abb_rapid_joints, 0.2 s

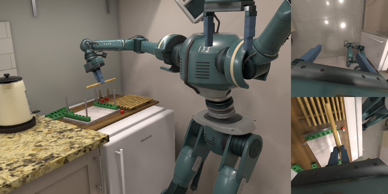R joints 73 99 -70 86 -67 107 151, 280 -543 183, -15 38 -91, -32 85 41, 11. L joints -8 139 20 77 137 -105 6, 389 412 454, 0 0 -100, 0 -100 0, 110. Torso joints 413. Base. Camera 960 920 535, -53 -81 -27, -83 56 -4
T_ROB_R: MoveAbsJ [73.3,98.9,-70.1,86.1,-67.1,106.6,150.6], vmax, fine, tool0;
T_ROB_R: g_MoveTo 10.6;
T_ROB_L: MoveAbsJ [-8.2,138.8,19.9,76.9,136.8,-104.8,6.0], vmax, fine, tool0;
T_ROB_L: g_MoveTo 110.0;
Set_torso [413.5];
Set_base [0.0,0.0,0.0];

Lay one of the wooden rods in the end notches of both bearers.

T_ROB_R: MoveAbsJ [72.1,92.0,-70.0,84.0,-64.4,105.5,154.7], vmax, fine, tool0;
T_ROB_R: g_MoveTo 7.2;
Set_base [0.0,0.1,0.0];
